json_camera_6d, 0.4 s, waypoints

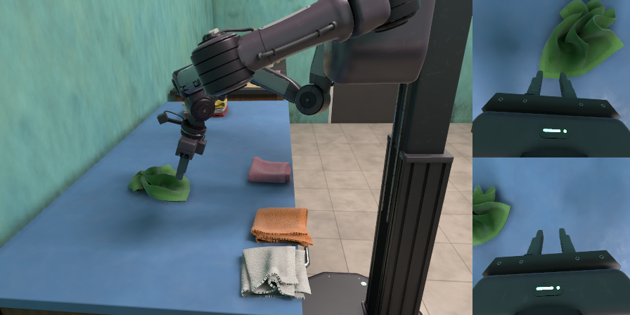R -108 -153 1266, -33 83 46, 24 -40 89, 32. L -159 41 1011, -30 86 41, 8 -41 91, 34. Base. Camera 1285, -4 -91 -41
{"right": {"position": [-0.108, -0.153, 1.266], "rotation": [-0.913, -0.401, 0.067, 0.239, -0.396, 0.887], "gripper": 0.032}, "left": {"position": [-0.159, 0.041, 1.011], "rotation": [-0.951, -0.304, -0.057, 0.076, -0.408, 0.910], "gripper": 0.034}, "base": [0.000, 0.000, 0.000]}

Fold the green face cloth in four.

{"right": {"position": [-0.107, -0.153, 1.261], "rotation": [-0.914, -0.401, 0.066, 0.239, -0.399, 0.885], "gripper": 0.032}, "left": {"position": [-0.158, 0.043, 1.007], "rotation": [-0.951, -0.304, -0.058, 0.076, -0.412, 0.908], "gripper": 0.034}, "base": [0.000, 0.002, 0.000]}
